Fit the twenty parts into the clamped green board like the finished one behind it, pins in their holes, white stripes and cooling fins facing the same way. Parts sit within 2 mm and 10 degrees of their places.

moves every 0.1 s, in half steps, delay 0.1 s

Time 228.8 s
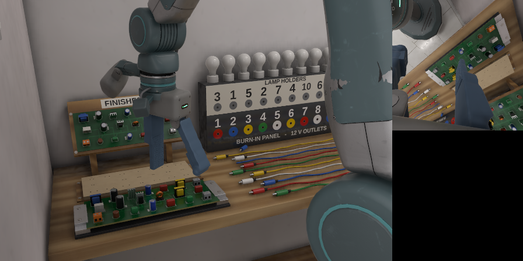C519 R479574410496600502418495557090e531457346

hold
hold
hold
hold
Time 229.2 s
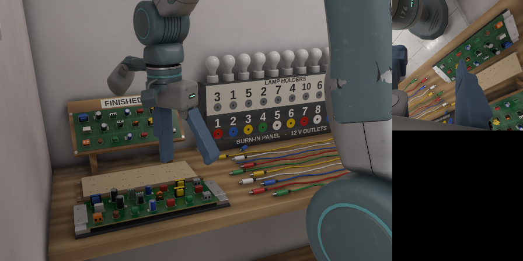C519 R483572410500600500418500557090e531457347

hold
hold
hold
hold
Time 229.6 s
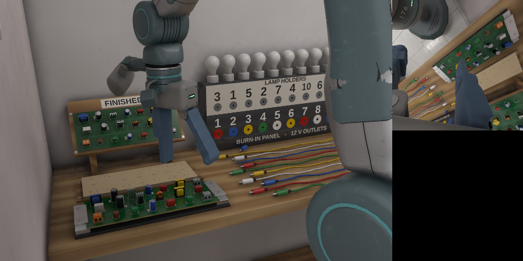C519 R483572410500600500418500557090e531457347

hold
hold
hold
hold
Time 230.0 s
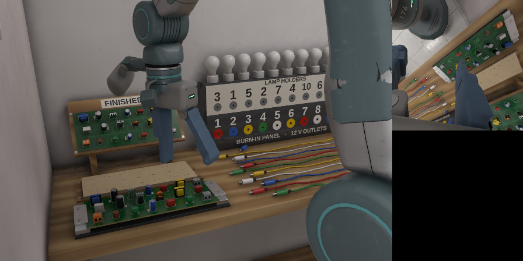C519 R483572410500600500418500557090e531457347

done
